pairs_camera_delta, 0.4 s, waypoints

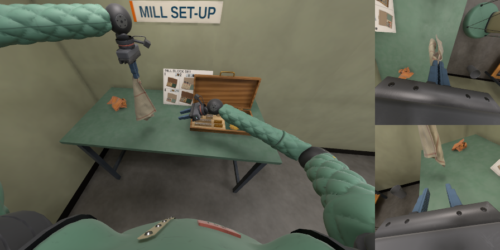R -37 -60 766, -90 19 40, 15 -73 67, 41. L -250 -242 609, 0 68 74, -15 73 -67, 2. Base. Head 3 47. Camera 1586, 0 -67 -74

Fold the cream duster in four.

R: position x=+0 y=+0 z=+0 | L: position x=+0 y=+0 z=+0 grip=-2 | base forward=+0 left=+0 turn_left=+0.0 | head pan=+0.2 tilt=-0.2
